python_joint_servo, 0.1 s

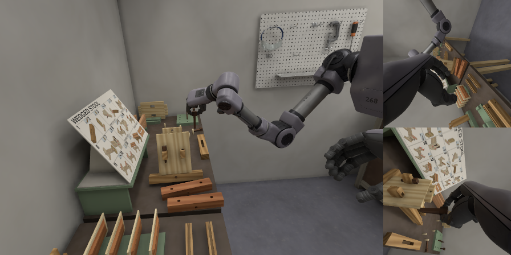R joints 39 3 94 -45 -91 -7, 570 -440 1120, -13 -64 -76, 90 -40 18, 5, tips 15 33 124, 22 60 126, 5 45 63, -12 43 56, -28 40 51. L joints 31 14 136 71 -111 -69, 479 152 1149, 67 -22 -71, 34 94 3, 50, tips 15 -14 124, 23 -79 125, 5 -79 125, -14 -79 121, -35 -80 109. Torso joints 624. Base. Camera 853 342 1416, -29 -87 -40, -94 34 -5
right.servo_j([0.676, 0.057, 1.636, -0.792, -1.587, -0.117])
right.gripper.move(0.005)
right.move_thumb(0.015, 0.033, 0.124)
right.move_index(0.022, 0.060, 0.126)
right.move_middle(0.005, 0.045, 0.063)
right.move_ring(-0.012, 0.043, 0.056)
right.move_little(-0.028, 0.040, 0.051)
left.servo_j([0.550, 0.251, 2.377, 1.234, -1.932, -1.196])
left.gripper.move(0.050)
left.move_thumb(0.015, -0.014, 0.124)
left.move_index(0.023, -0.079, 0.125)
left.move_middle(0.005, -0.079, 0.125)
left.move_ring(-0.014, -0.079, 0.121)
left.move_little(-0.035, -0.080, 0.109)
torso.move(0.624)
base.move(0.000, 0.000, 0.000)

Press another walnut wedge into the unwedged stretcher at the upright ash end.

right.servo_j([0.736, -0.008, 1.544, -0.869, -1.563, -0.093])
right.gripper.move(0.000)
right.move_thumb(0.020, 0.054, 0.117)
right.move_index(0.020, 0.039, 0.116)
right.move_little(-0.027, 0.040, 0.051)
left.servo_j([0.549, 0.251, 2.378, 1.235, -1.930, -1.195])
